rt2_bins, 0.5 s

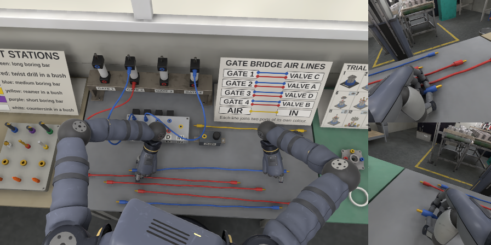R 392 -418 25, 0 -40 -91, -100 2 -1, 2, tips 18 34 106, 18 58 107, 6 45 62, -10 43 55, -22 42 50. L 374 164 -3, -3 41 -91, 100 6 0, 0, tips 18 -38 104, 19 -61 106, 7 -43 71, -10 -40 63, -21 -39 57. Base. Camera 82 -48 1191, 40 2 -92, 5 -100 0

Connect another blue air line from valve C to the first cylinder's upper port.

0 128 128 128 128 128 128 255 128 128 128 128 128 128 128 128 128 128 128 128 128 128 128 128 125 149 128 128 128 255 128 128 128 128 128 128 128 128 123 128 128 124 128 127 125 128 128 128
